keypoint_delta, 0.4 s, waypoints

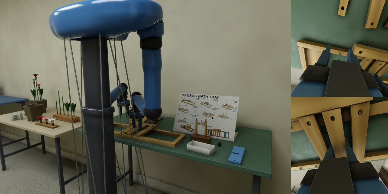R -70 456 1382, -1 100 -1, 86 0 -51, 39. L -186 414 1604, 0 100 0, 89 0 -46, 56. Base. Camera 1306, 0 17 99, 100 2 0

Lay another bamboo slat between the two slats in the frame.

R500511499486499511515500493 B500500500
